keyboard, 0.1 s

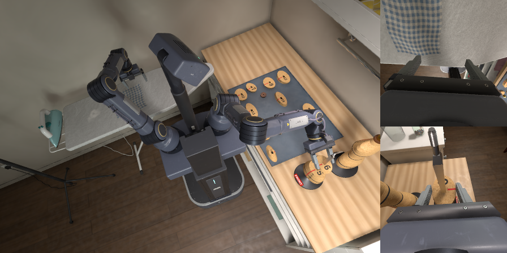R 413 1019 290, 26 64 -72, -94 0 -34, 59. L -513 959 829, 0 100 0, 95 0 32, 110. Base. Camera 1260, -17 87 46, 98 19 0

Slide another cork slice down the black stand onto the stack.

R> f18 x5
